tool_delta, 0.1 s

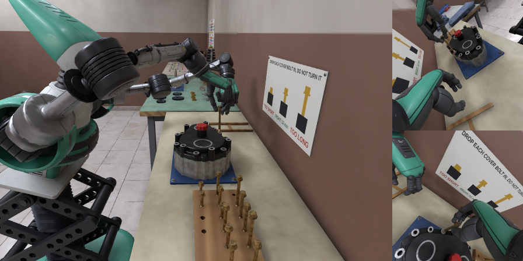R 83 240 793, 5 100 0, 100 -5 3, 7, tips 15 35 125, 24 57 126, 6 58 125, -10 40 66, -21 39 60. L 124 311 993, -1 100 2, -3 -2 100, 30, tips 15 -24 124, 24 -69 125, 6 -69 125, -10 -40 66, -21 -39 60. Base. Camera 429, 0 38 92, 100 -1 0

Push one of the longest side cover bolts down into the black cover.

R499500498500500500499t500501500i500500500m500500500r499500500l500500500 L500500500500500500501t500500500i500500500m500500500r500500500l500500500 B500500500
